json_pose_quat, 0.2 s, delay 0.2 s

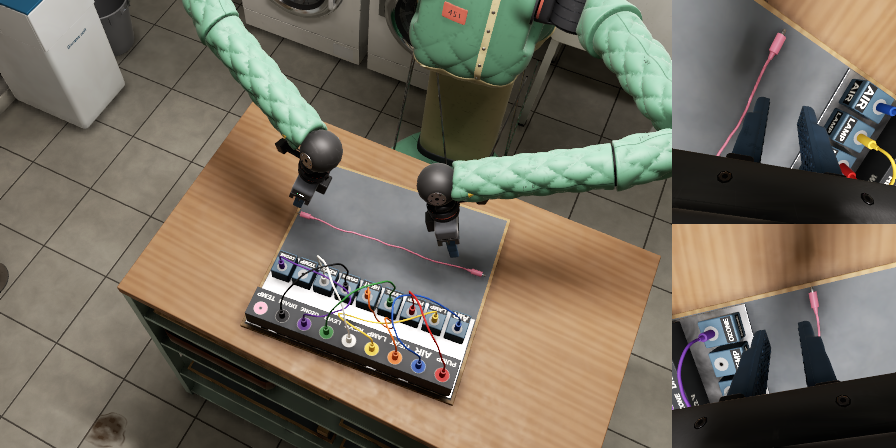R 739 -223 182, 0 -26 -96, -100 0 0, 27. L 712 140 137, 8 32 -95, 94 28 17, 27. Base. Camera 1513 183 1541, -47 -19 -86, -37 93 -1
{"right": {"position": [0.739, -0.223, 0.182], "rotation": [0.093, 0.701, -0.701, 0.096], "gripper": 0.027}, "left": {"position": [0.712, 0.140, 0.137], "rotation": [0.063, -0.578, -0.799, -0.152], "gripper": 0.027}, "base": [0.000, 0.000, 0.000]}

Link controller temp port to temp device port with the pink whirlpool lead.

{"right": {"position": [0.705, -0.215, 0.130], "rotation": [0.181, 0.684, -0.683, 0.182]}, "left": {"position": [0.699, 0.172, 0.108], "rotation": [0.172, -0.646, -0.717, -0.200]}}
